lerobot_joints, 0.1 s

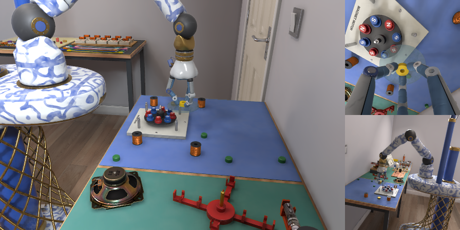R joints -49 48 -46 110 50 44 -32, 490 107 101, 1 0 -100, 99 11 1, 23, tips 0 -19 146, 16 10 146, -17 10 146. Torso joints 580. Base. Camera 547 -768 471, -10 90 -44, 99 11 1
{"j1.pos": -49.1, "j2.pos": 48.0, "j3.pos": -45.7, "j4.pos": 109.6, "j5.pos": 49.7, "j6.pos": 44.0, "j7.pos": -31.6, "grip.pos": 16, "thumb_x.pos": 0.0, "thumb_y.pos": -19.4, "thumb_z.pos": 146.3, "index_x.pos": 16.3, "index_y.pos": 9.8, "index_z.pos": 146.4, "middle_x.pos": -16.7, "middle_y.pos": 9.9, "middle_z.pos": 146.0, "t1.pos": 580.3, "forward.pos": 0.0, "left.pos": 0.0, "turn_left.pos": 0.0}

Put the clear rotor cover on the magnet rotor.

{"j1.pos": -55.5, "j2.pos": 42.4, "j3.pos": -47.4, "j4.pos": 118.9, "j5.pos": 48.7, "j6.pos": 40.6, "j7.pos": -30.4, "grip.pos": 6, "thumb_x.pos": 0.0, "thumb_y.pos": -6.7, "thumb_z.pos": 141.2, "index_x.pos": -0.7, "index_y.pos": -0.1, "index_z.pos": 137.4, "middle_x.pos": -1.0, "middle_y.pos": 0.8, "middle_z.pos": 138.0, "t1.pos": 580.4, "forward.pos": 0.1, "left.pos": 0.0, "turn_left.pos": 0.0}
